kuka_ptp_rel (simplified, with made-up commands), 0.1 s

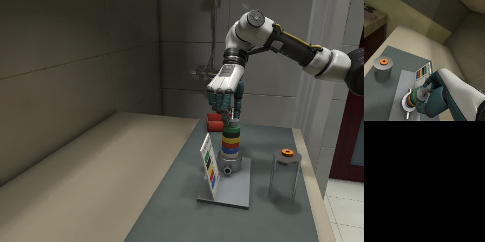R joints 45 20 70 51 -99 -47, 579 -293 164, -9 7 -99, 62 79 0, 26, tips 15 19 125, 15 75 125, 7 44 74, -10 40 66, -22 39 59. Torso joints 448. Base. Camera 718 346 410, -2 -93 -37, -100 2 -1

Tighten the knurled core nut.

PTP_REL {A1 0.02, A2 0.01, A3 -0.06, A4 0.01, A5 0.01, A6 -0.03}
GRIP(25.3)
